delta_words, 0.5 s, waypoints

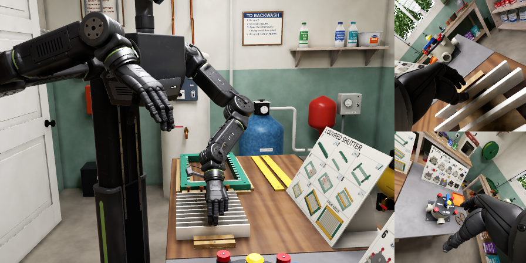R -97 127 668, 0 100 0, 86 0 -50, 81, tips 13 -10 103, 18 89 104, 3 90 105, -11 90 102, -24 88 86. L 36 477 937, 0 99 -13, -6 13 99, 16, tips 13 -25 105, 20 -53 105, 5 -53 106, -8 -34 56, -18 -33 50. Base. Camera 539, 0 21 98, 100 2 0

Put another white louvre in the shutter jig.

R away 1 tipaway 0 L down 16 near 3 tipnear 1 open 1t500500500i500500500m500500500r500500500l501500500 B500500500
